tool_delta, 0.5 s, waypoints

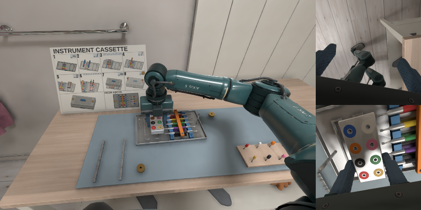R -6 428 393, -1 100 -1, 99 1 11, 50. L -487 327 8, -1 100 0, 30 0 95, 110. Base. Camera 1310, 0 65 76, 100 0 0

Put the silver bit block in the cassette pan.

R501482508491505501490 L500500500 B500500500
